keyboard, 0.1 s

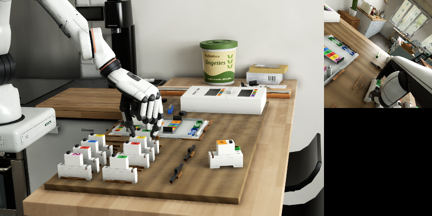R -71 458 1504, 0 100 1, 97 0 -25, 21, tips 21 36 177, 21 96 178, 10 61 92, -14 59 82, -30 58 74. Base. Camera 544, -1 25 97, 100 4 0

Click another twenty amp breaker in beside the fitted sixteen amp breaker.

> r12 w3 x14 middle 0 1 -1 ring 0 1 -1
